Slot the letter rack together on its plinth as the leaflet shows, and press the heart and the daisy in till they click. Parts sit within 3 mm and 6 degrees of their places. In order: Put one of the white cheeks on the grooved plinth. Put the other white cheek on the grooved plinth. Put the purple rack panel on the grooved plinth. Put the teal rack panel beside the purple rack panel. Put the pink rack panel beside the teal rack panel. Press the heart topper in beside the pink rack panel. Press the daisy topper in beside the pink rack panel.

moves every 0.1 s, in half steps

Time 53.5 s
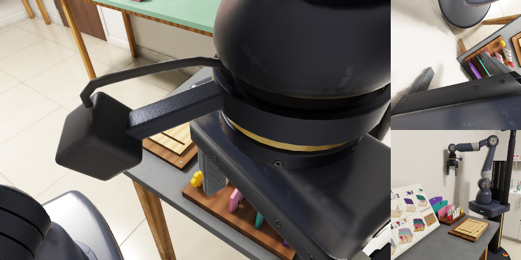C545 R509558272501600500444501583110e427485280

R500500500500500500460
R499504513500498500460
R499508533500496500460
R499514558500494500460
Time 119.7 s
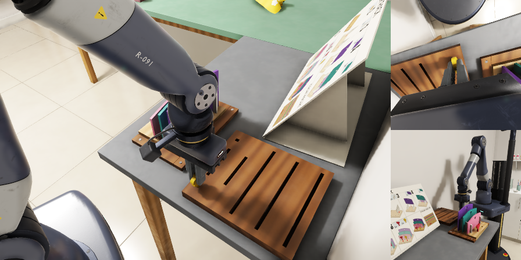C545 R493620332501600501419500559008e460491301

R500462500
R499436504
R494418511499500496500
R488410524498500493500
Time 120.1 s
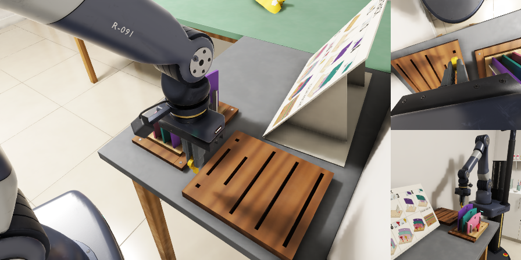C545 R492606334503600500419502559007e451487294

R482410538501500493500
R474418553500500494500
R468428564500500494500
R464442574500500494500
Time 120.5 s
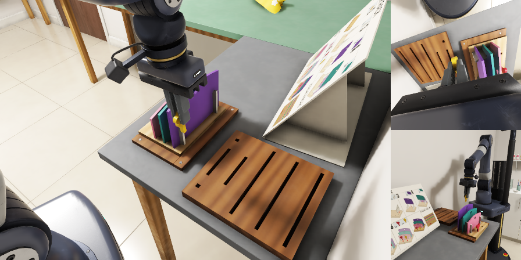C545 R486588347509600501420507559007e441485287

R461454580500500494500
R457468584500500494500
R453482588500500494500
R454502590501500493500
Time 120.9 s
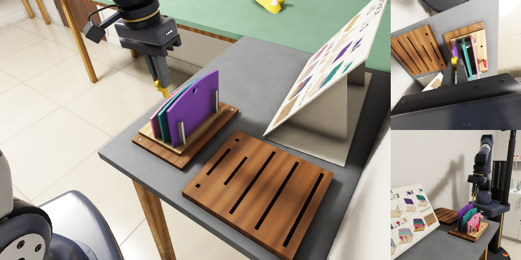C545 R477582363513599500420510559007e441486294

R457522584501500493500
R463546573500500494500
R468568564503500494500
R477582550503498494500
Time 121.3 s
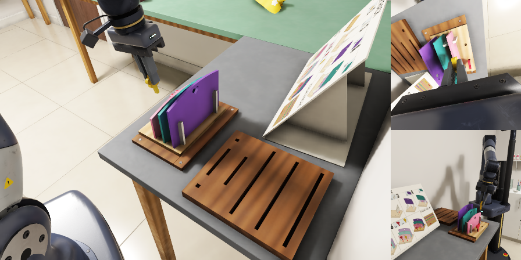C545 R468594381519598500421515559007e442490310

R483590534501498493500
R490592521500500494500
R494580509501500496500
R499562501
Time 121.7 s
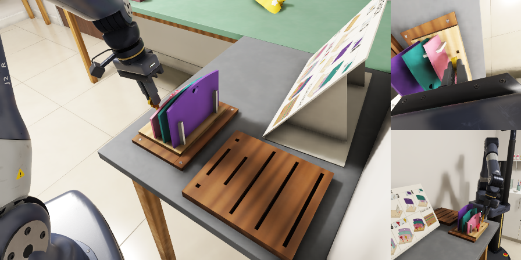C545 R466613386523597500421518559007e443497324

R500538500501500499500
R501518499
hold
R500498497
hold
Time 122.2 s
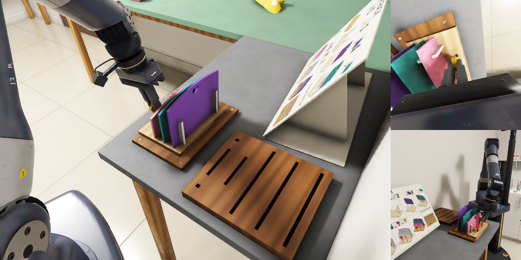C545 R466616386523597500422518559007e443499328

hold
hold
R500504497501500499500
R500508497
R497508497
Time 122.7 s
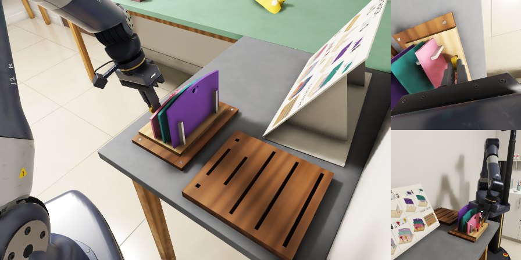C545 R466617386524597501422519559007e443499328

R499506499
R499502499
R497500497
R496500499
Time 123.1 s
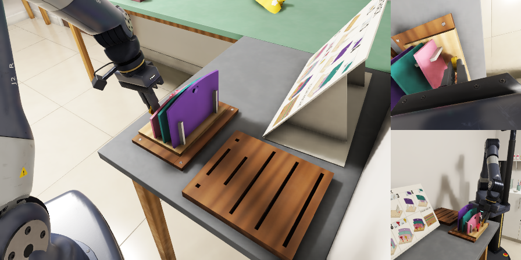C545 R465618386524597501422519559007e443500329

hold
R501502499500498508500
R504502499502498518500
R507504498502500521500
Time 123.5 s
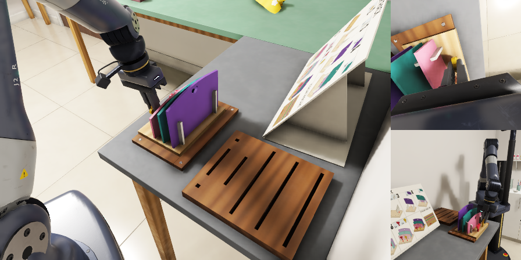C545 R466619386516599501420512559007e445500328

R507502498502502521500
R507502498499500521500
R507502498500500520500
R506508497500500511500
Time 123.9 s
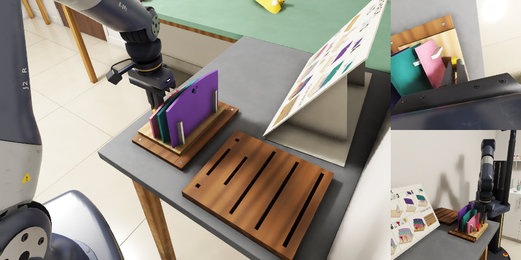C545 R467619386502600501419501559007e450501329

R503510497
R500512497500500500500
R500516497
hold
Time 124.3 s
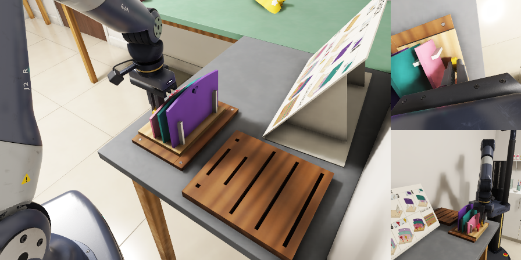C545 R467620386500600501419499559007e451501329

hold
R501510499
R501506499
R501502499
R501498499
R501496499
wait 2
R500496497500500500516
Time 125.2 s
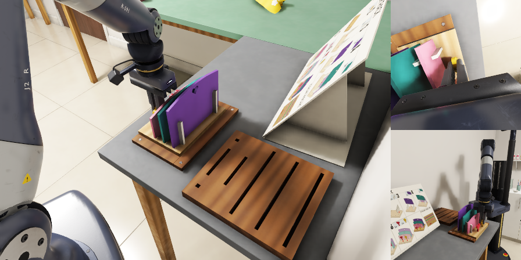C545 R467620386500600501419500559007e450501329

hold
hold
hold
hold
hold
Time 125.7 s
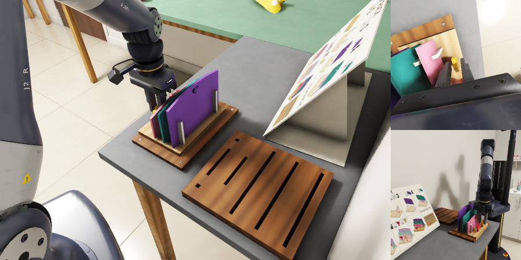C545 R467620386500600501419500559023e450501329

R501490499
R501470499
R500446497
R497428500
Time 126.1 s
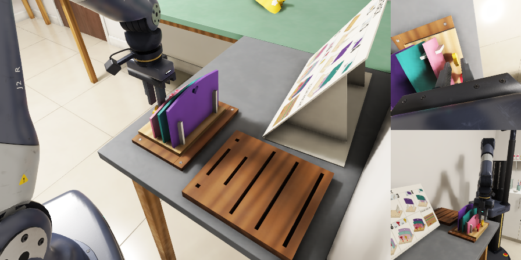C545 R467611386500600501419500559023e449498325

R492416506
R482412513
R472418517
R468430522
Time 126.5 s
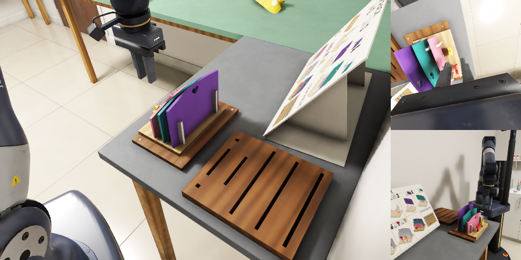C545 R462594389500600501419500559023e445494318

R471448522
R478466517
R486480509
hold
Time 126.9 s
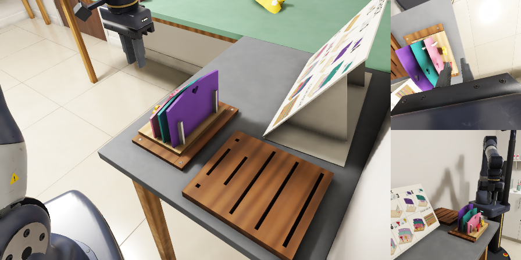C545 R458587393500600501419500559023e443493317

hold
hold
hold
hold
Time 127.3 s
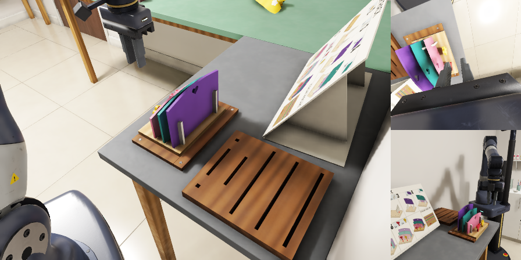C545 R458587393500600501419500559023e443493317

hold
hold
hold
hold
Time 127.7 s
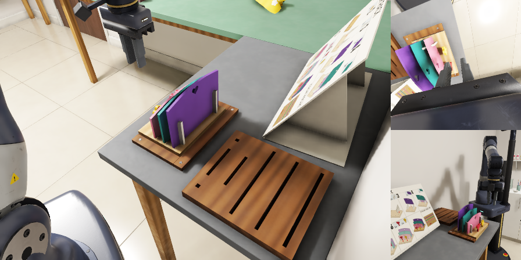C545 R458587393500600501419500559023e443493317

done
